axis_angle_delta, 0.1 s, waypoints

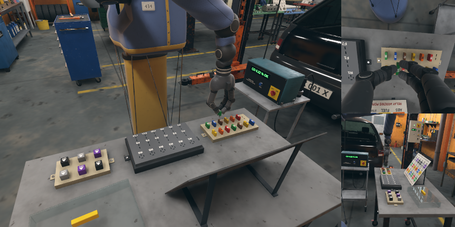R 657 103 126, 1 7 -100, 3 100 7, 2, tips 0 -13 176, 15 12 178, -15 11 178. Base. Camera 1257 -404 620, -75 33 -57, 40 92 0

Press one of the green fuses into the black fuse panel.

position: 0.4 -7.5 0.0; rotation: -0.82 0.57 -0.01 0.7; gripper: 0.0; thumb: 0.0 2.8 -1.5; index: 0.0 -2.2 -1.0; middle: 0.0 -2.1 -1.0
base: 0.0 0.0 0.0
